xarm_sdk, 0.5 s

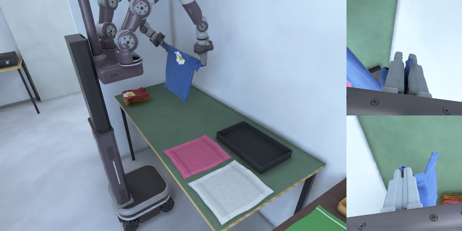R 477 -247 1219, 17 17 -97, -99 0 -17, 2. L 490 206 1213, 61 -34 -72, 76 0 65, 9. Base. Camera -280 -1254 1629, 40 76 -52, 86 -50 -7
right.set_servo_cartesian([477.0, -246.7, 1219.3, -170.1, 9.4, -88.5])
right.set_gripper_position(22)
left.set_servo_cartesian([490.4, 205.8, 1212.6, 137.9, 15.0, 76.8])
left.set_gripper_position(79)
base.move(0.0, 0.0, 0.0)

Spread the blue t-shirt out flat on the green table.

right.set_servo_cartesian([474.2, -248.3, 1220.3, -170.0, 9.3, -88.6])
right.set_gripper_position(0)
left.set_servo_cartesian([487.4, 205.1, 1214.4, 137.7, 15.0, 76.6])
left.set_gripper_position(49)
base.move(34.0, -14.0, -0.1)
